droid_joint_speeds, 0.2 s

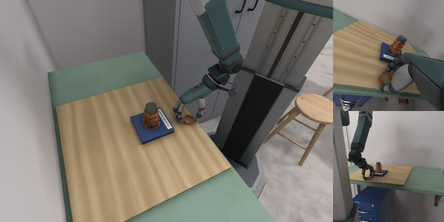R joints 31 89 124 -74 21, 343 -137 28, 20 13 -97, 68 -73 4, 38, tips 15 21 124, 21 74 125, 4 74 125. Torso joints 935. Base. Camera 762 80 560, -54 -42 -73, -63 78 2

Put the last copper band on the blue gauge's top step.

[0.00, 0.00, 0.00, 0.00, 0.00, 0.77, 0.000, 0.000, 0.000, 0.000, 0.000, 0.000, 0.000, 0.000, 0.000, 0.000, 0.000, 0.000, 0.00]
